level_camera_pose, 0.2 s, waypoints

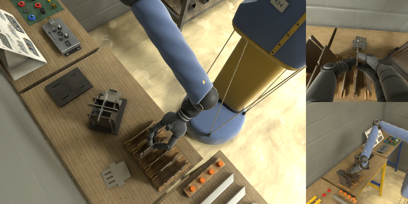R 86 1026 263, -55 71 -44, -63 -1 78, 0, tips 0 -11 176, 15 10 178, -15 10 178. Base. Camera 1187, 7 91 41, 100 -8 0
R522757316445571456437499578000t500500500i500500500m500500500 B500500500

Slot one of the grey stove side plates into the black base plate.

R522754316445571456437500578000t500522488i500483491m500483492
